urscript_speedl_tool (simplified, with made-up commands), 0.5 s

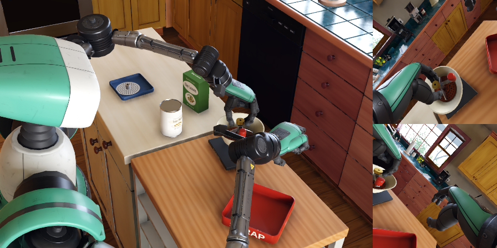R 251 750 869, 37 88 29, 60 -47 65, 44, tips 15 17 124, 24 76 125, 6 76 125, -10 40 66, -21 39 60. L 154 807 1070, -1 100 2, -99 -1 -14, 28, tips 15 -25 125, 23 -68 126, 6 -68 125, -10 -40 62, -22 -39 56. Base. Camera 922, 0 61 79, 100 0 0

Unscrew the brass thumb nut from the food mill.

right: speedl(in_tool([0.000, 0.000, 0.000, 0.00, 0.00, 0.00]), a=5)
right: rq_move(138)
right: set_thumb([0.000, 0.000, 0.000])
right: set_index([0.000, 0.000, 0.000])
right: set_middle([0.000, 0.000, 0.000])
right: set_ring([0.000, 0.000, 0.000])
right: set_little([0.000, 0.000, 0.000])
left: speedl(in_tool([0.000, -0.002, 0.002, 0.00, -0.02, 1.79]), a=5)
left: rq_move(178)
left: set_thumb([0.000, 0.000, 0.000])
left: set_index([0.000, -0.002, 0.001])
left: set_middle([0.000, 0.000, 0.000])
left: set_ring([0.000, 0.001, 0.005])
left: set_little([-0.001, -0.001, 0.005])
set_base([0.000, 0.000, 0.000])
